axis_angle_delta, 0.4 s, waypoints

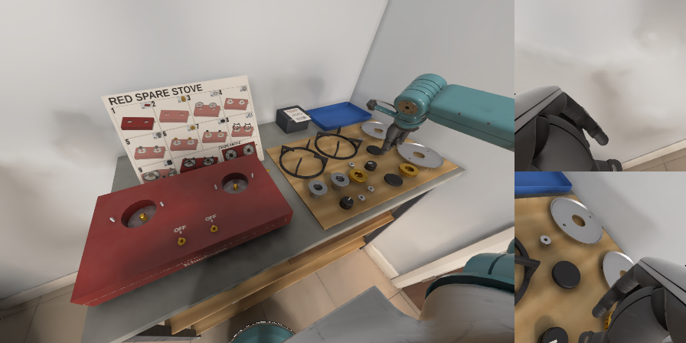R 430 -605 915, -1 5 -100, 19 -98 -6, 11, tips 15 28 124, 15 65 126, 7 43 74. L 543 513 1007, 0 -1 -100, -95 -31 0, 10, tips 15 -29 124, 16 -65 125, 6 -43 74. Base. Head -23 46. Camera 180 -31 1273, 64 -27 -72, -39 -92 0

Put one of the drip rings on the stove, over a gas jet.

right position: -2.3 -15.9 -2.9; rotation: 0.03 0.01 -1.00 10.1; gripper: 1.1; thumb: 0.0 0.0 0.0; index: 0.1 -0.1 0.0; middle: 0.0 0.0 0.0
left position: 0.0 0.0 0.0; gripper: 1.1; thumb: 0.0 0.0 0.0; index: 0.0 0.0 0.0; middle: 0.0 0.0 0.0
base: 0.0 0.0 0.0
head: 0.1 0.0
